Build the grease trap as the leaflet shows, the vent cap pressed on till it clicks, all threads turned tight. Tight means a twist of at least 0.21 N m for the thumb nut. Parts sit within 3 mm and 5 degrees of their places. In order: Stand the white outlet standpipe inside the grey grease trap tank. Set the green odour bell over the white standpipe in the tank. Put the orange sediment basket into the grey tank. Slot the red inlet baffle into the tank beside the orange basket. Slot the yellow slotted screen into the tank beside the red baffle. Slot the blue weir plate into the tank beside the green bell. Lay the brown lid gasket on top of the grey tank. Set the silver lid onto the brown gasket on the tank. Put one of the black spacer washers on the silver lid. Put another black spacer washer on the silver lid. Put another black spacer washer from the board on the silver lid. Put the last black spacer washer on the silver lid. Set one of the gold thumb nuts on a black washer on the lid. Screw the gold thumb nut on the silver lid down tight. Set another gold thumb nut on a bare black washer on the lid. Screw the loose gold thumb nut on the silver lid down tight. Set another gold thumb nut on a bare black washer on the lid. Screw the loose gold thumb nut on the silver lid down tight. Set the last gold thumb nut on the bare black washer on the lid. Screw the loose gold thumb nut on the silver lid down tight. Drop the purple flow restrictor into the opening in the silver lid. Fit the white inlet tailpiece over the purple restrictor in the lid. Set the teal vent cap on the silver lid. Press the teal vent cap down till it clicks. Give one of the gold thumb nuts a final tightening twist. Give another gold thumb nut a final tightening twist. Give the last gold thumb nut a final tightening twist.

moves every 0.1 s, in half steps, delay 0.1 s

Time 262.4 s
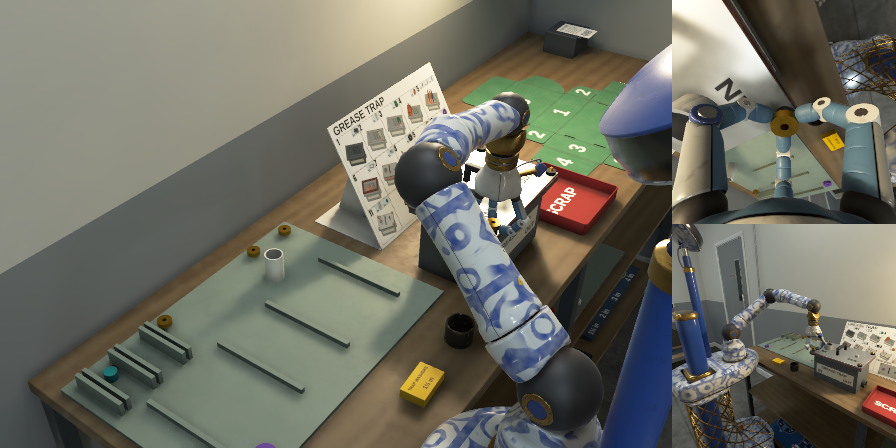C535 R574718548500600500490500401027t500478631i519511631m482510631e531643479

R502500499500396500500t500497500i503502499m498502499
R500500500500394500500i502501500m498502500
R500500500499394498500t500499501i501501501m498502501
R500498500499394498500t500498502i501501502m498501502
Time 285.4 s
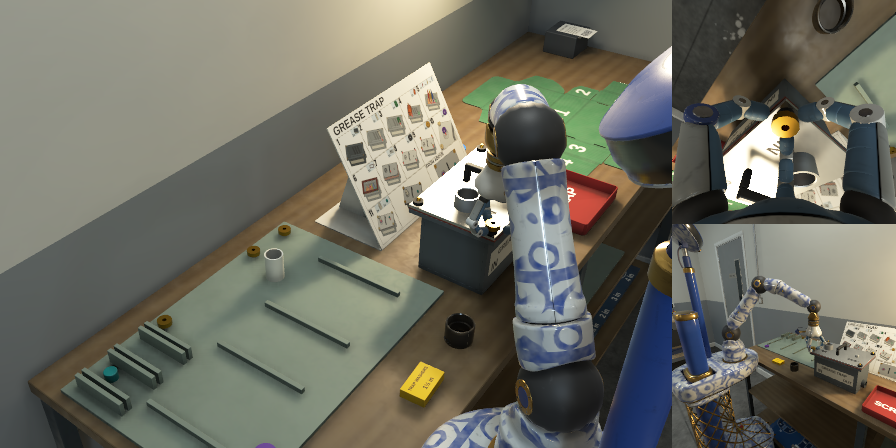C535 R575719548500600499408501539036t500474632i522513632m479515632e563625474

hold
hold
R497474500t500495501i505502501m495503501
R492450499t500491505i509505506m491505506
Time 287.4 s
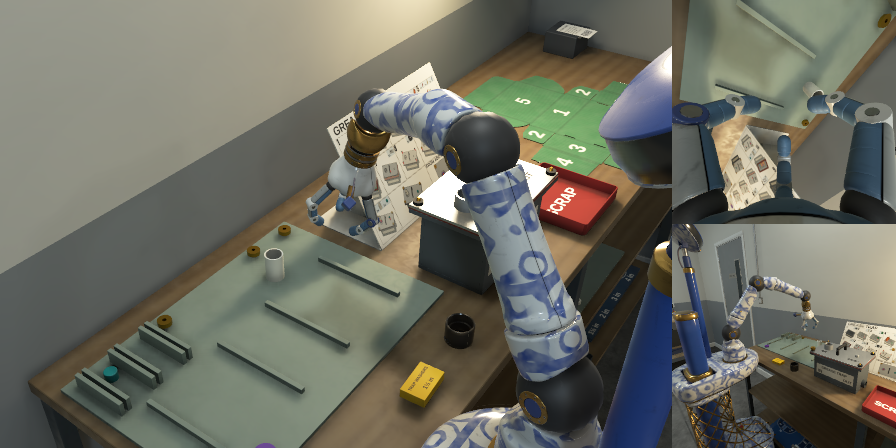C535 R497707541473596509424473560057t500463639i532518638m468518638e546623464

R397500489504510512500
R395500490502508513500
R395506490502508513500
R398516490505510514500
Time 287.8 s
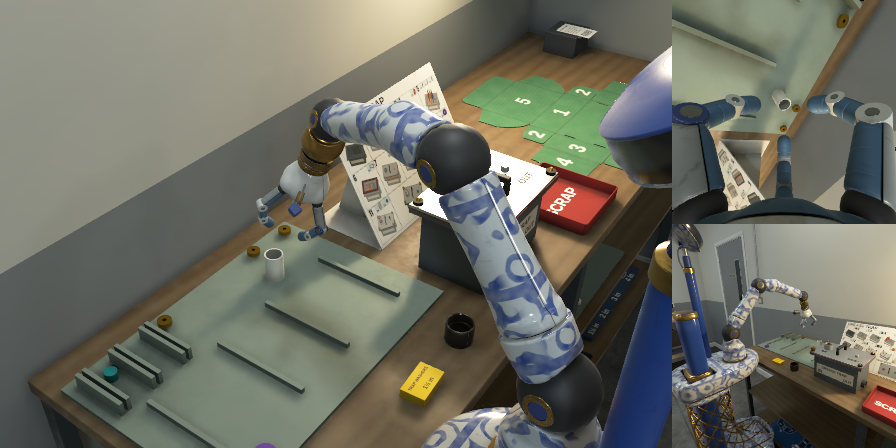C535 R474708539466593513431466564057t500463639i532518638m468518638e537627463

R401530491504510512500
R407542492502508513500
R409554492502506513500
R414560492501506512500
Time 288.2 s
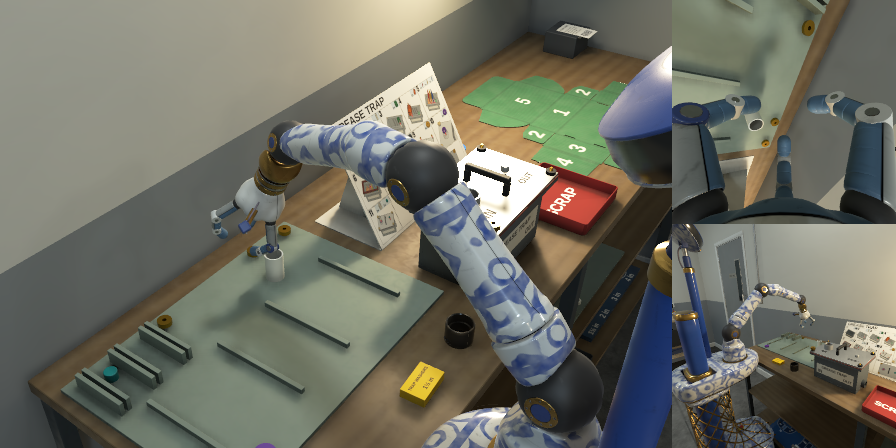C535 R452715537459590517439459568057t500463639i532518638m468518638e527634465

R417562492501508512500
R417564492501508512500
R417564492501506512500
R415564493501506512500
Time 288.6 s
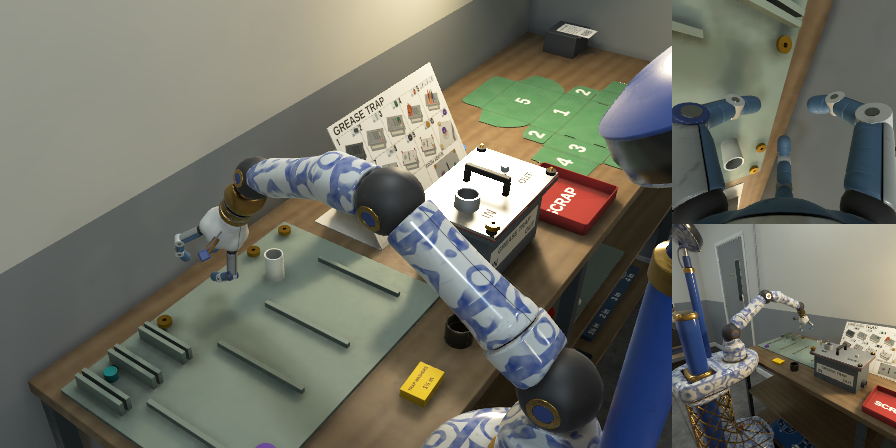C535 R434728535453586519446455571057t500463639i532518638m468518638e517646467

R419562496501506512500
R423562495501506512500
R449558497501504509500
R478550500
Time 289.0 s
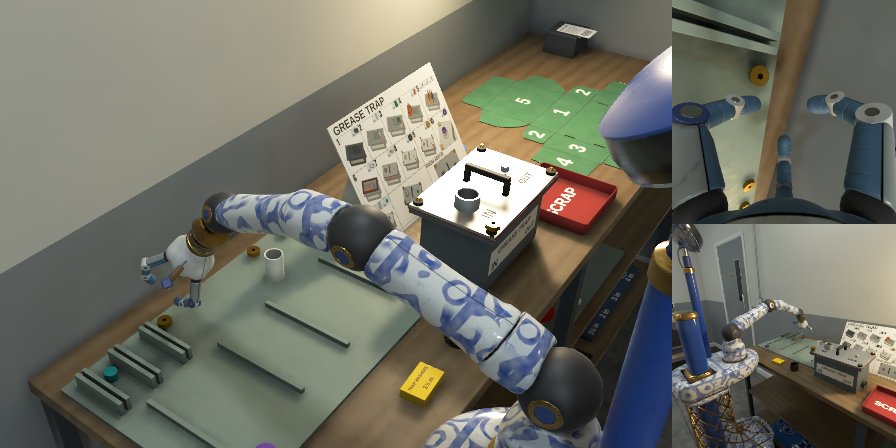C535 R416742534448583521453451573057t500463639i532518638m468518638e508663469

R496528501
hold
R501500502
hold
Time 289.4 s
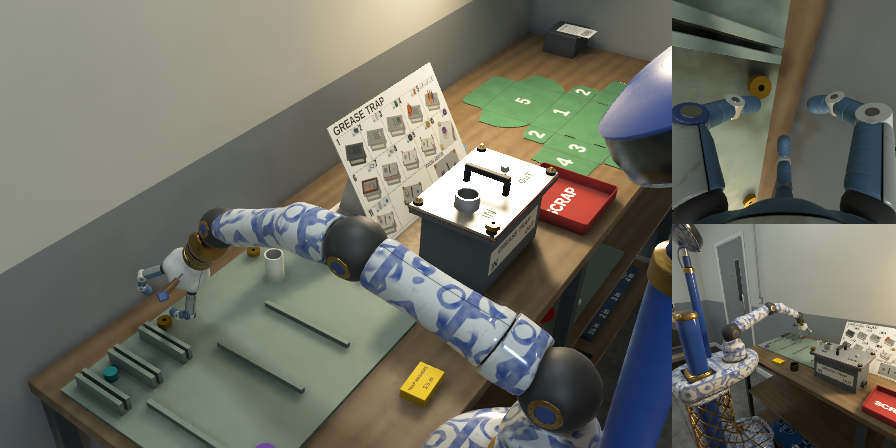C535 R415747534447582522453450573057t500463639i532518638m468518638e506668470

hold
R496500501
R492502499
R490504500
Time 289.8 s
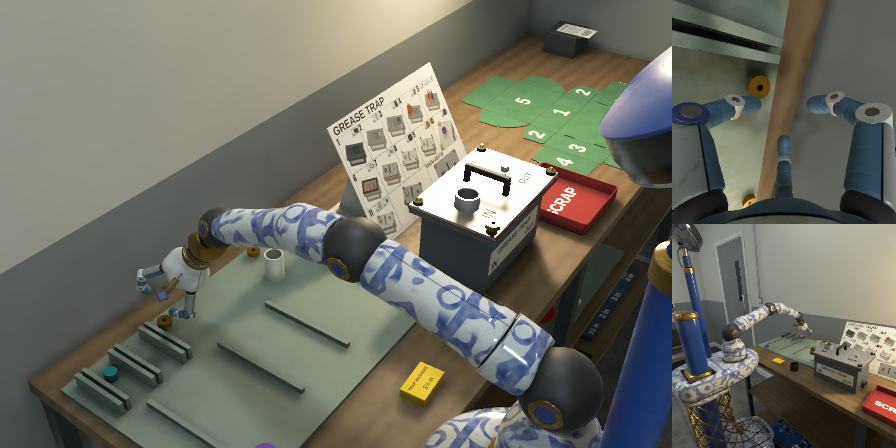C535 R414747534447582522453450573057t500463639i532518638m468518638e506669470

R490504500
R490504500
R487502499
R487504499500502500500
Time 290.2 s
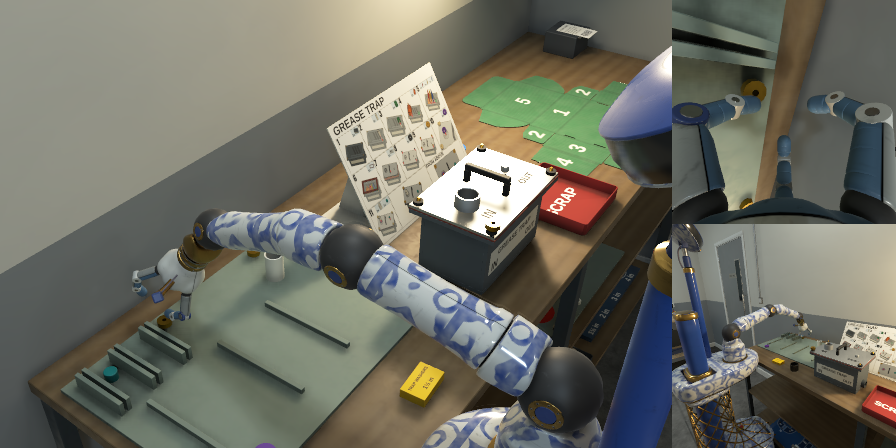C535 R412748534447582522453450573057t500463639i532518638m468518638e505672470

R490504500
R490504500
R490502500
R490504500
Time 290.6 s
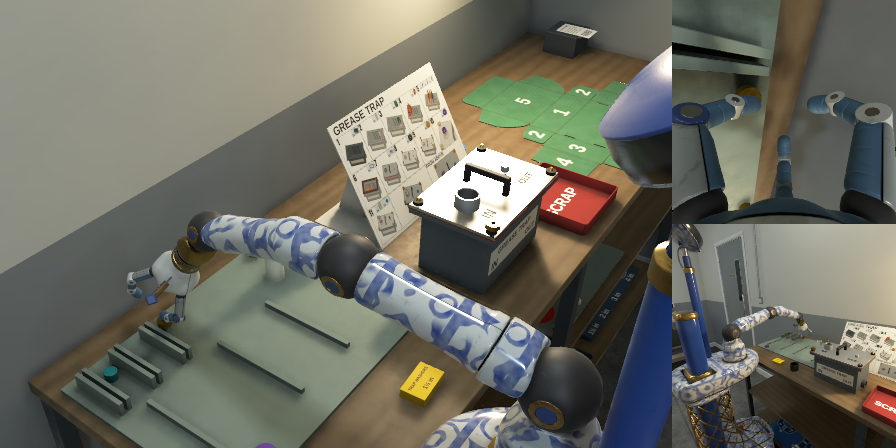C535 R409749534447582522454450574057t500463639i532518638m468518638e503676470

R493506500
R494506502
R498508501
R500508500
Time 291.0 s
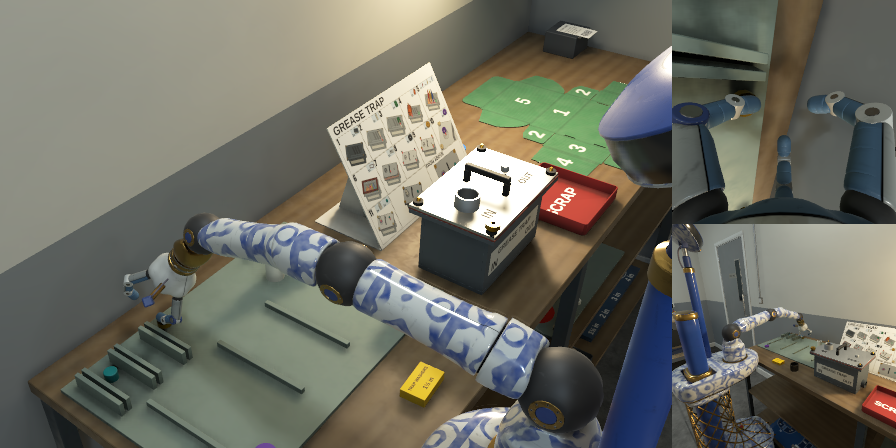C535 R408750534447582522454450574057t500463639i532518638m468518638e503680470

R500508500
R500500500
hold
Rt500498500
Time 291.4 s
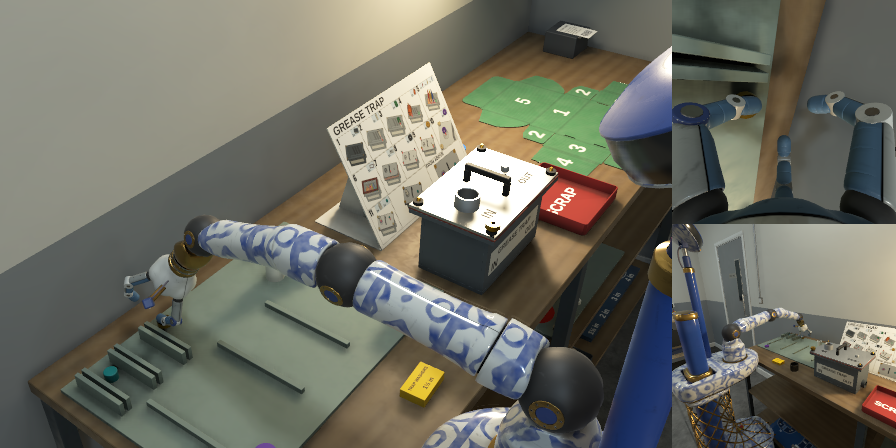C535 R408751534447582522454451574057t500464638i532518638m468518638e503681470

hold
hold
hold
Rt500499501
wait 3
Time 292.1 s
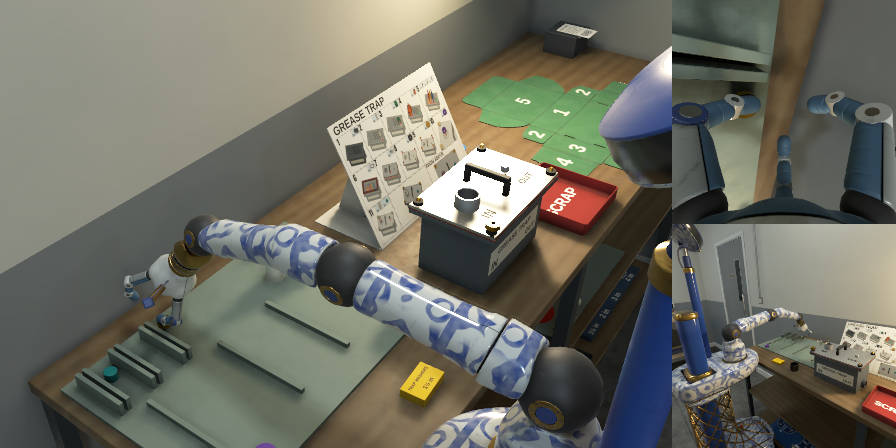C535 R408751534447582522454450574057t500463638i532518638m468518638e503681470

R498502501
R497506500501498502500
hold
hold
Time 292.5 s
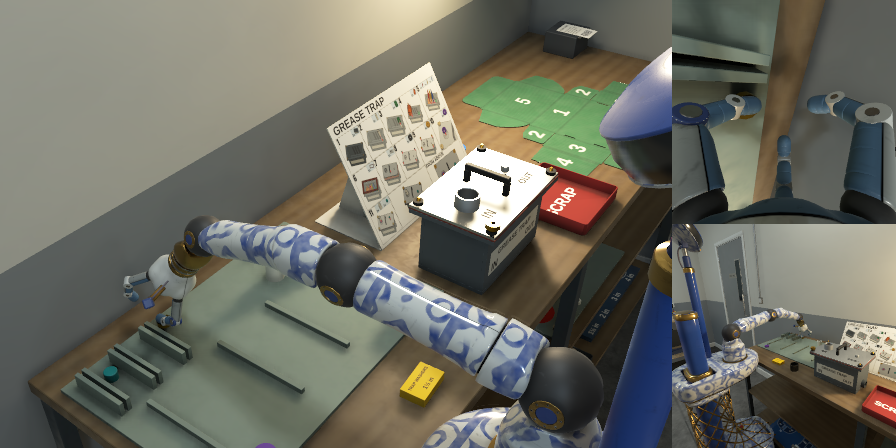C535 R408751534447582522454450573057t500464638i532518638m468518638e503681470

R509504499
R527504496t500497501
R540504494
R546504492t500496502
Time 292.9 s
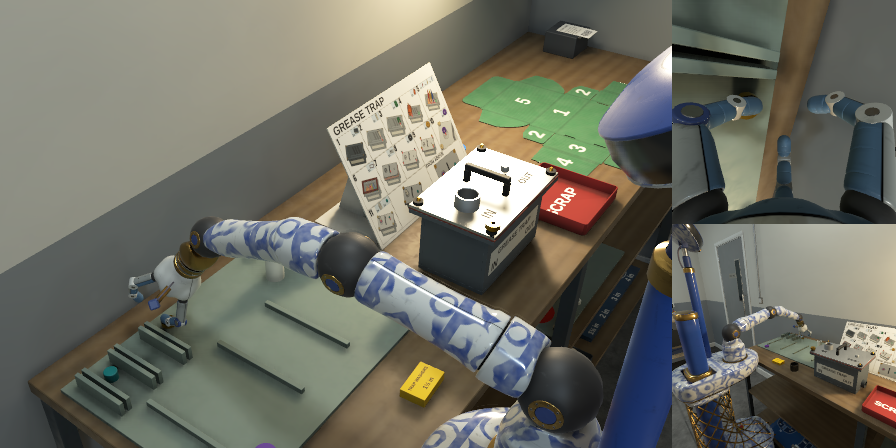C535 R411751533446581522454450573056t500465638i532518638m468518638e504676470

R549504493t500495502
R550504492t500494502
R550504492
R548504491t500493502
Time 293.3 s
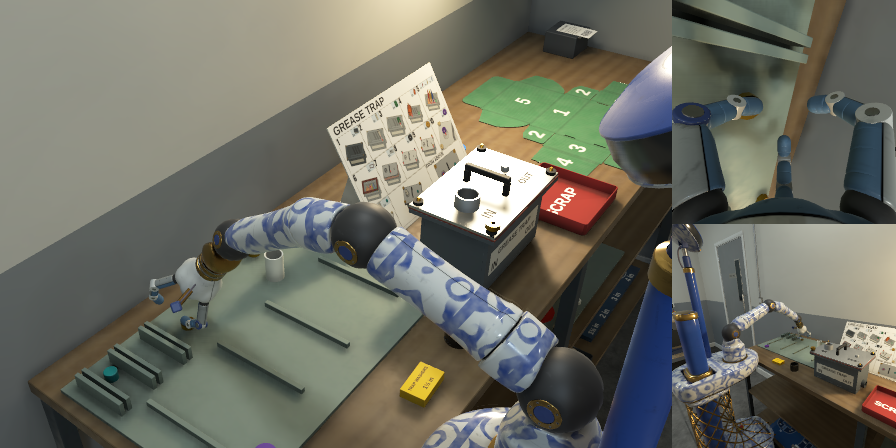C535 R421751531446581522454449573056t500466638i532518638m468518638e509663470

R548504491
R549504493t500493502
R549504493
R547504494
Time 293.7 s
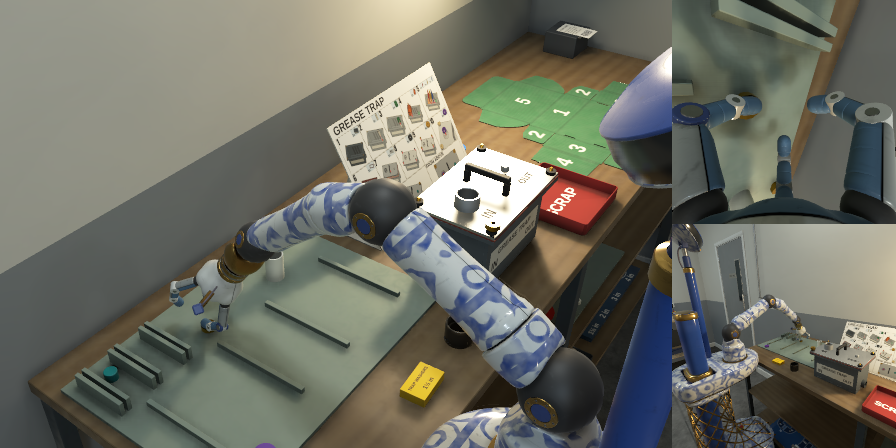C535 R432751530446581522454450573056t500465638i532518638m468518638e515654472

R540504494
R531504495
R518504497
R507504500
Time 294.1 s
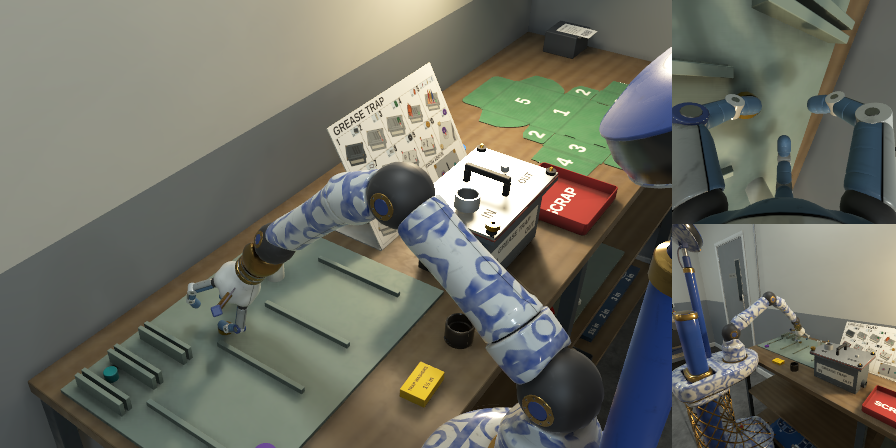C535 R439751528446581522454450573057t500464638i532518638m468518638e522649475

Rt500494501
hold
hold
R500502500t500496501i500500499m501500499
R502492499498498494500t500503497i496498494m504497494
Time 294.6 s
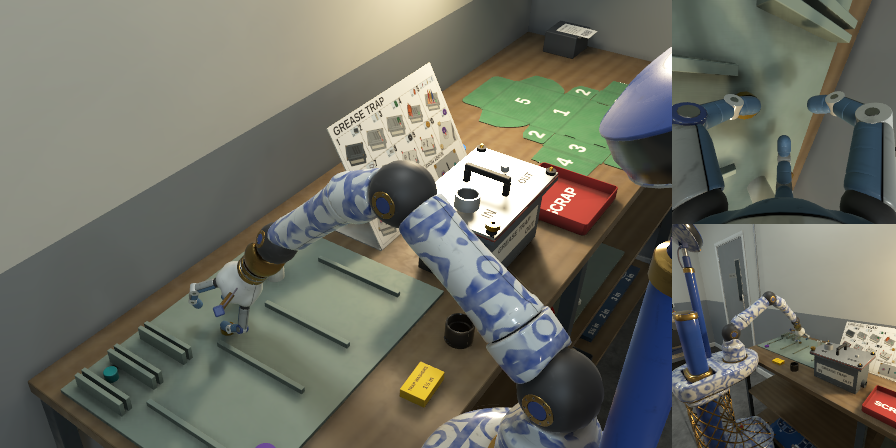C535 R440751528447582522454450573057t500463637i532518638m468518638e522648475

R502482496496496488500t500505496m504497495
R504484492495490479500i496497496m504497496
R508492490494488470500t500503498i496497499m504498499
R508498490490486465500
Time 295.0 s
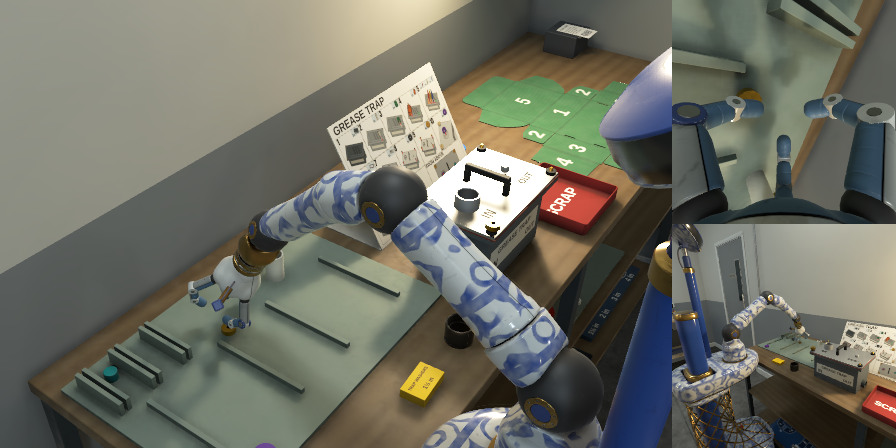C535 R441749527455588517444458572047t500468633i527516633m473515633e518647470

R506498488490486465500t500502500
R508500490492486464500t500503500
R508500490492486464500t500501501
R508506490490486465500t500501500i495498498m504498498
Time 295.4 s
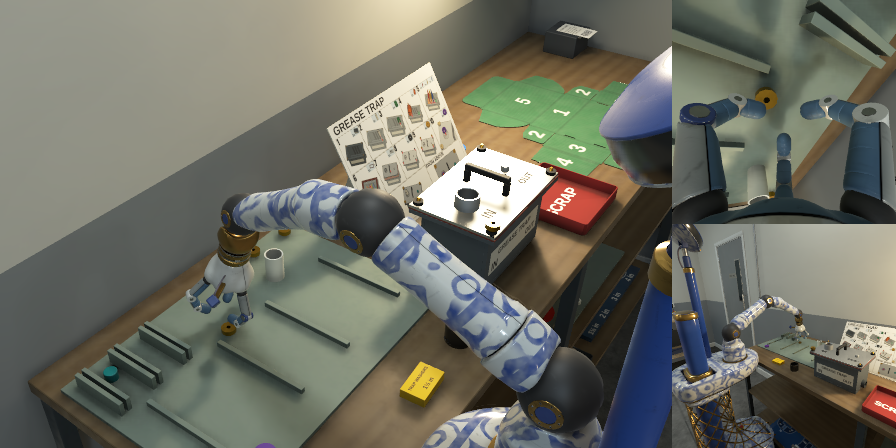C535 R443749525479598507429480567041t500470633i525514633m476514633e511654467

R508512490490486468500t500502500i499500500m501500500
R505526494493490476500i501501500m499500500
R504538495498496487500i502501501m498501501
R503526498499498496500
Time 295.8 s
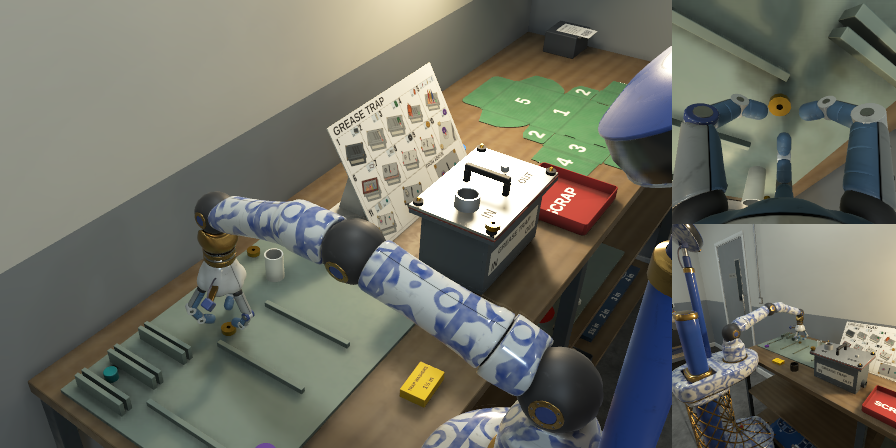C535 R445753523499600500421499562039t500472633i524514632m476514632e505669469

R502508499
hold
hold
hold
R500504500
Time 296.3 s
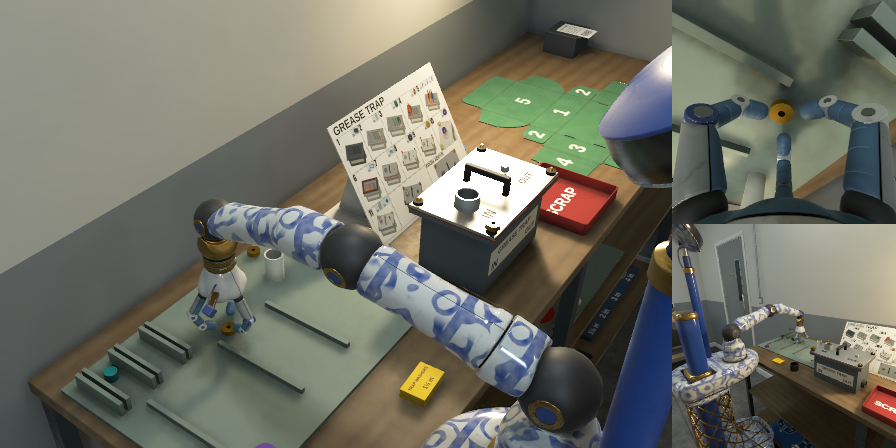C535 R446755522500600500421500561039t500472633i524514633m476514633e505672470

R502508499
R503510500
R503508500
R503508500
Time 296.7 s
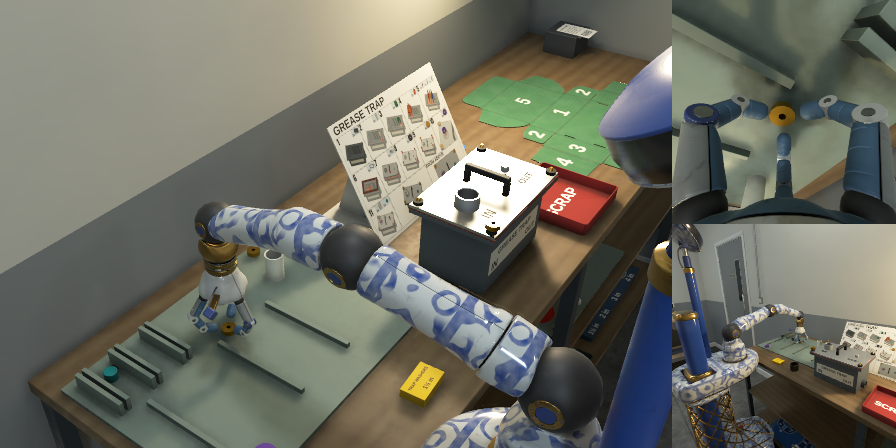C535 R446757522500600500421500561039t500472633i524514633m476514633e504672470

R502508499
R500508500
R500508500
R500508500
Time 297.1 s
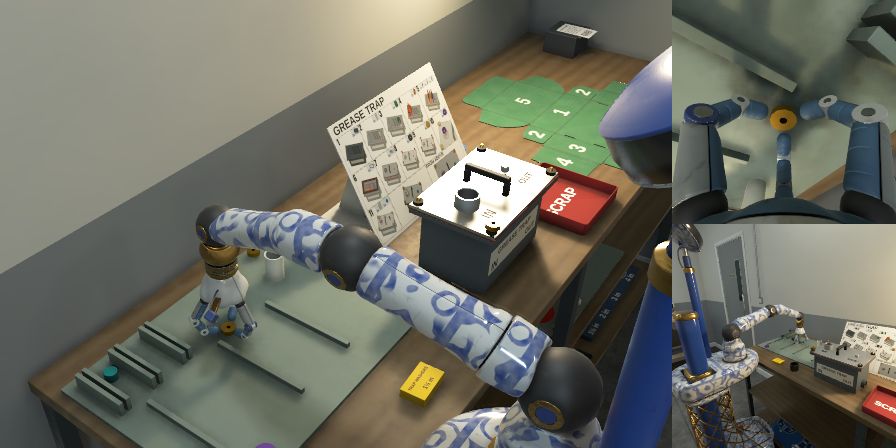C535 R446759522500600500421500561039t500472633i524514633m476514633e504673470

R500508500
R500508500
R500508500
R500508500
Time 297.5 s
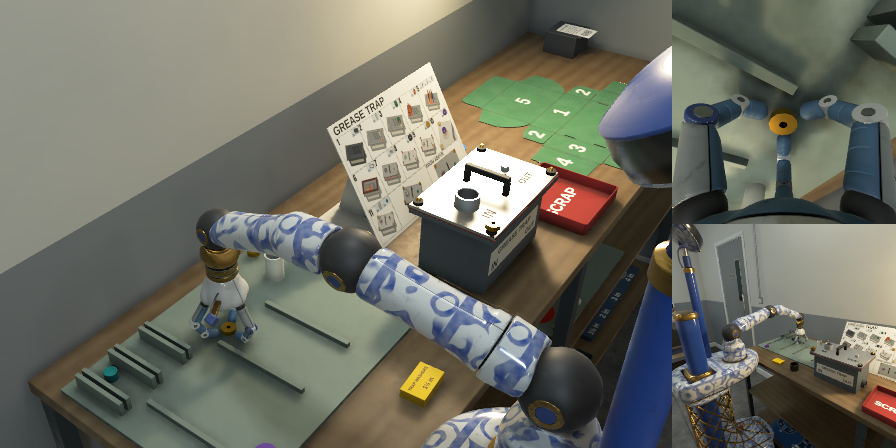C535 R446760522500600500421500561039t500472633i524514633m476514633e504674470

R500500500
Rt500499500
hold
hold
hold
